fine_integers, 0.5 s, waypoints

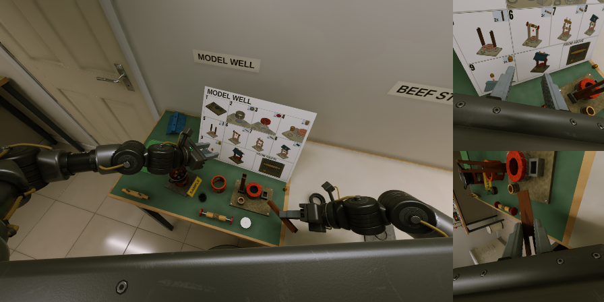R 268 -201 106, 21 69 -70, 1 -71 -70, 19. L 510 36 141, 50 -66 -56, -81 -59 -2, 46. Base. Camera 121 -4 709, 56 -3 -83, -5 -100 0
26841,-20150,10646,-23536,933,-2580,1898,50966,3635,14114,21865,-11280,11776,4561,0,0,0

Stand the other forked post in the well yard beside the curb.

27919,-19964,11562,-22769,5527,-749,0,50950,3656,14122,21865,-11280,11774,4561,-24,0,0
